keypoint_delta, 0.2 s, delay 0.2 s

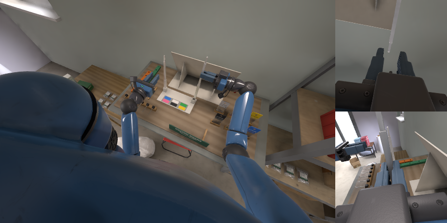R 189 438 493, -88 1 48, 48 1 88, 9. L -72 453 494, 47 0 88, -88 0 47, 28. Base. Head 27 59. Camera 1493, 0 86 51, 100 0 0

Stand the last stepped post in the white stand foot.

R497515500504497506496497491 L500500500 B500500500
